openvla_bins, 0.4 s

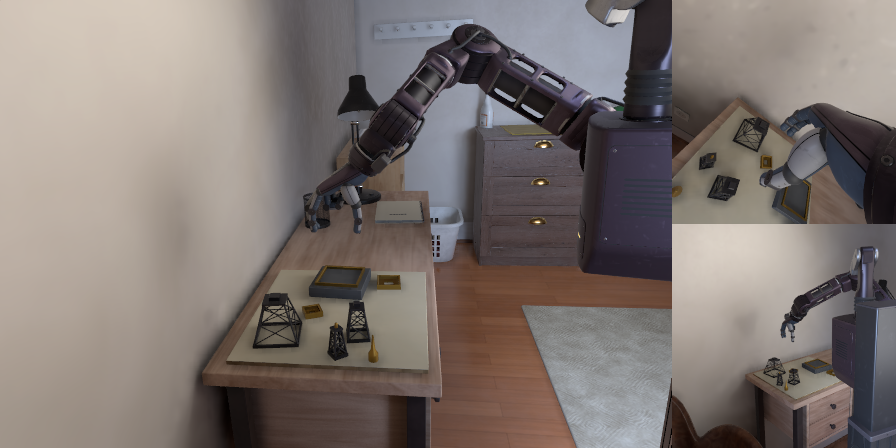R 0 4 903, 3 94 34, -97 -5 22, 63, tips 13 2 105, 20 77 105, 5 77 105, -8 34 55, -18 33 50. Base. Camera 529, -5 -95 -32

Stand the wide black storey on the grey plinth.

78 167 148 127 107 124 198 128 128 128 128 128 128 128 128 128 128 128 128 128 128 128 128 128 128
